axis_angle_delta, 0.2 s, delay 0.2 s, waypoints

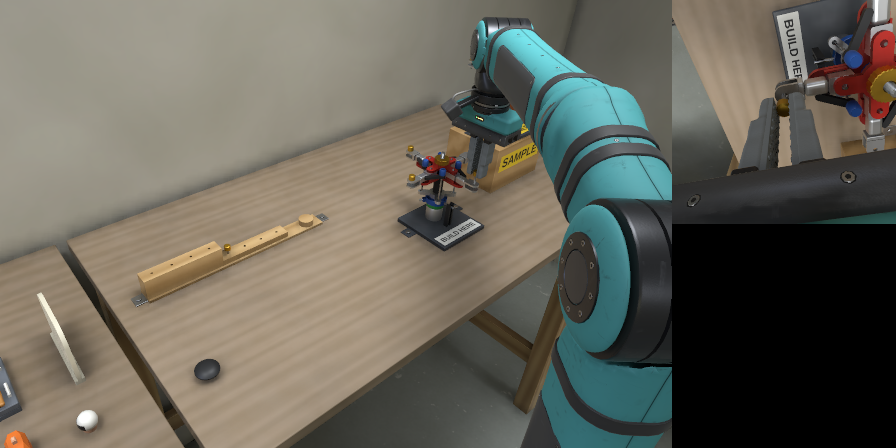R 464 -380 1013, 0 0 -100, 100 0 0, 10. Camera 0 378 1499, 60 -54 -59, -66 -76 2

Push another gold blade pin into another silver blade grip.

position: 0.1 0.0 -1.4; rotation: 0.97 0.24 0.00 0.4; gripper: 0.0
